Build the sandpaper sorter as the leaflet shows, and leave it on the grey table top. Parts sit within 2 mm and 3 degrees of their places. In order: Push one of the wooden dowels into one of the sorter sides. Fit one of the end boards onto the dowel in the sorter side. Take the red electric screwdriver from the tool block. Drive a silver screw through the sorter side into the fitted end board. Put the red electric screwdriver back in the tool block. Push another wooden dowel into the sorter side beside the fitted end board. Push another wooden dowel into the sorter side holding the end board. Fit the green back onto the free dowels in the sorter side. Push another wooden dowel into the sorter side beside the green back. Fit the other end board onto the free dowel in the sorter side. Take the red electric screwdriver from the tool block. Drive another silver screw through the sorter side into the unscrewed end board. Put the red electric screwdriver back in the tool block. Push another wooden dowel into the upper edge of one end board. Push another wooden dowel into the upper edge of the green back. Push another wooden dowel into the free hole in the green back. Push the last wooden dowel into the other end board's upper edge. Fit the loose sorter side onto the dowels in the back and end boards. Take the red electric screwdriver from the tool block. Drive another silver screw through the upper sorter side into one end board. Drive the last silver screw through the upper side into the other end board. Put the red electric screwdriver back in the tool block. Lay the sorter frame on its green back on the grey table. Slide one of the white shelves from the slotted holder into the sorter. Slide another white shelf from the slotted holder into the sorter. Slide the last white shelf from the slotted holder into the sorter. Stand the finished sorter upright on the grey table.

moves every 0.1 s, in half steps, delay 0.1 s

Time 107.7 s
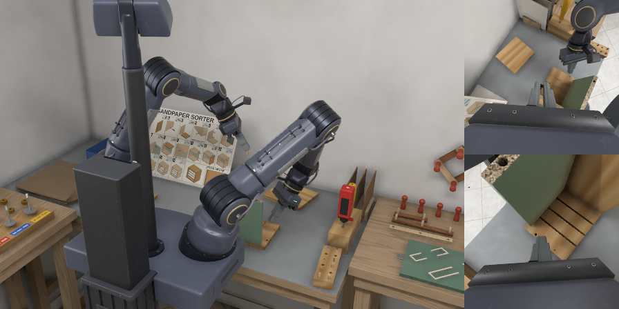C526 R538730612453587484468500595000e560626564 L514685642550587498496500400006e450601581

R525388556
R508380521
R479398466
R457428417
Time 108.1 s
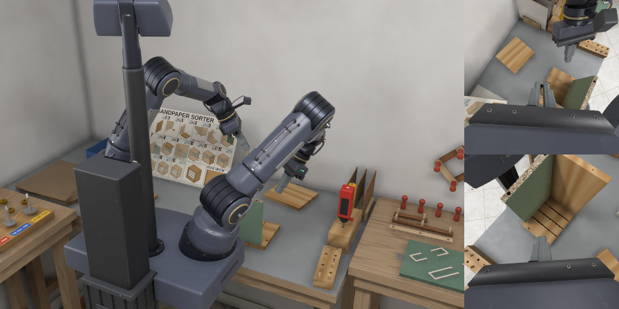C526 R539709614453587484468500595000e554616558 L515685642550587498496500400006e450601581

R454462410
R462484429
R477496460
hold
